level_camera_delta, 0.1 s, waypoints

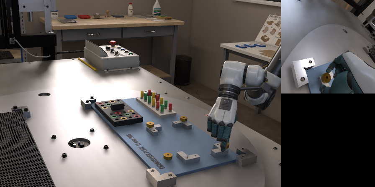R 273 489 959, 0 100 0, -40 0 -92, 20, tips 15 22 124, 16 71 125, 6 43 72, -10 40 64, -21 40 57. Base. Camera 533, 1 33 94, 100 -4 0

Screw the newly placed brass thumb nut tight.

R497500517500500500501t500500500i500500500m500500502r500500501l501499502 B500500500
